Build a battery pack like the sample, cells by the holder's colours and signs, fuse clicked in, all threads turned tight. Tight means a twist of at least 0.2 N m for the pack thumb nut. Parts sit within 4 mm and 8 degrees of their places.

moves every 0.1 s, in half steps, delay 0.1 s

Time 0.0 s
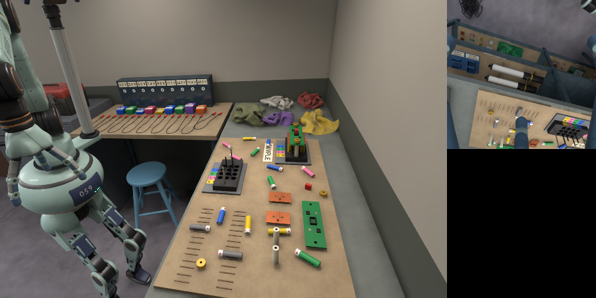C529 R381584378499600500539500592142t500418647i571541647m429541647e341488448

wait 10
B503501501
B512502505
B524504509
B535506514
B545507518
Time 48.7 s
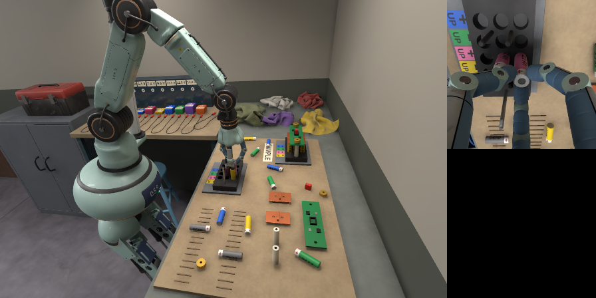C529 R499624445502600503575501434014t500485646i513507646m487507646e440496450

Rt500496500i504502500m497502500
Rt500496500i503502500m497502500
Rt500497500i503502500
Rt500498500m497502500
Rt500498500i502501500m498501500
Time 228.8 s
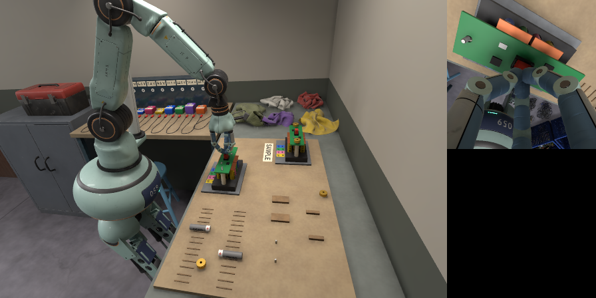C529 R493613450502600502474503403000t500494648i506504646m494504647e428490452

Rt500518490i482490488m518489487
Rt500519489i481489487m519489487
R497512495t500520488i480489486m520488486
R497502495t500521488i479488485m521488485
R501490493t500521487i479488484m521488484
R523482484t500513491i486492489m514492489
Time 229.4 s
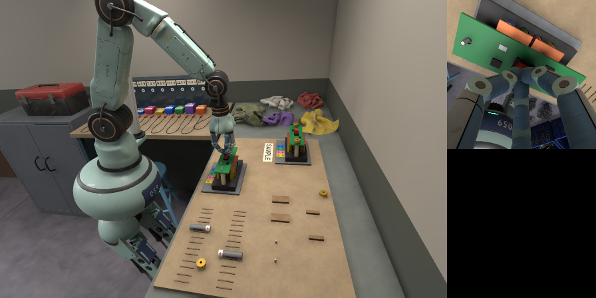C529 R493614450502600502474503404000t500494648i506503646m495503646e429491452

R552478474499500498500t500496497i502501497m498501497
R584492463498500496500t500482499i515509500m485508500
R606510456t500481500i516509501m484509501
R613522453498498496500t500485501m486508502
R614526450497498495500i507504501
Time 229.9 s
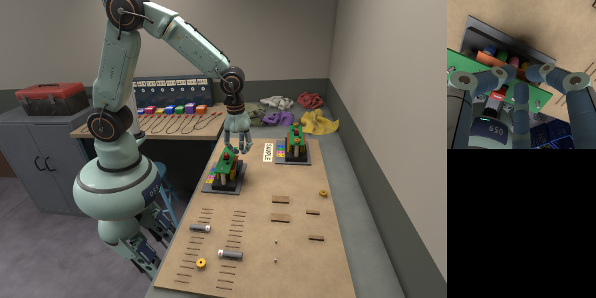C529 R509611443503600502474502404020t500481646i516509646m485509646e439496450

R612528451
R611530454497498495500
R613532453
R612534451497498495500
R610536452497500495500
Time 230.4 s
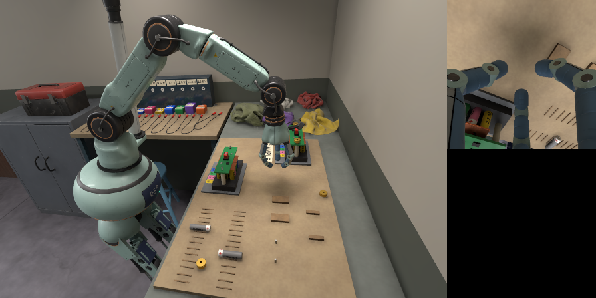C529 R540619430505600500476502403035t500474647i522513647m478513647e461514443

R613538453497500495500
R606538456497498495500
R592536461497498495500
R566534472
R541534484498500496500
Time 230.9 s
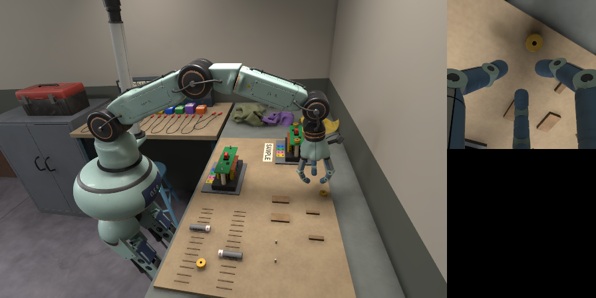C529 R570630417508600499477501403035t500474647i522513647m478513647e482553436

R519526493
R505518497
R502510499
hold
hold
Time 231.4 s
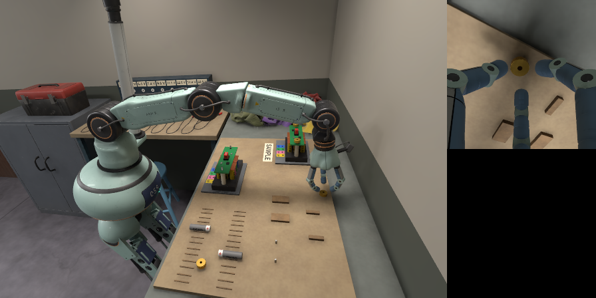C529 R573635415509600498477500403035t500474647i522513647m478513647e483560436

hold
R501522502
R501542502
R503536501
R500518500t500506500i495497500m505497500
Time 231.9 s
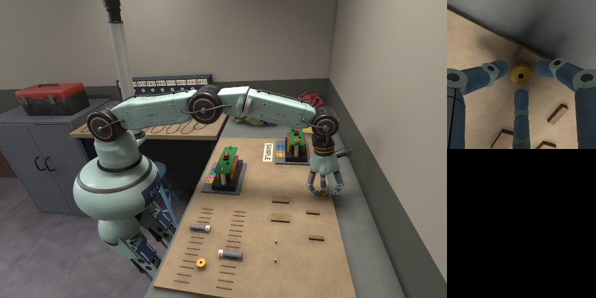C529 R573640415509600498477500403035t500474647i522513647m478513647e484562436

Rt500502499i498499499m503499499
Rt500505498i493496497m507496497
Rt500505500i496498500m504497500
Rt500503501m503498501
Rt500502501m499501501
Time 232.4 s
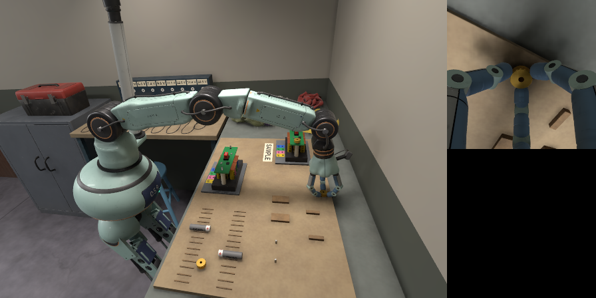C529 R573642415510600498477500403022t500481646i517510646m483510646e484563436

Rt500498500i497498500m497502500
Rt500503498i496498498m504497498
Rt500507497i492495496m510494496
Rt500507498i494496497m509495497
Rt500507498i493496497m508495497
